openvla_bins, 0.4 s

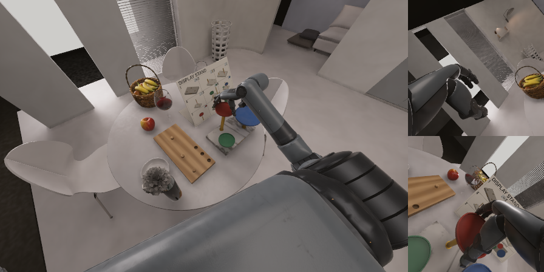R 108 -143 718, -1 51 86, -81 -51 30, 96, tips 17 -14 122, 29 102 124, 6 103 125, -17 95 121. L -561 -122 341, -17 -4 99, 14 99 6, 60, tips 17 -9 124, 27 -85 125, 6 -85 125, -16 -85 121. Base. Head -24 55. Camera 1449, 0 -57 -82

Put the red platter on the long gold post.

128 128 127 128 128 128 255 128 119 125 128 133 127 128 135 129 129 131 128 128 128 128 128 128 128 160 128 128 128 128 128 128 128 128 128 128 128 128 128 128 128 128 128
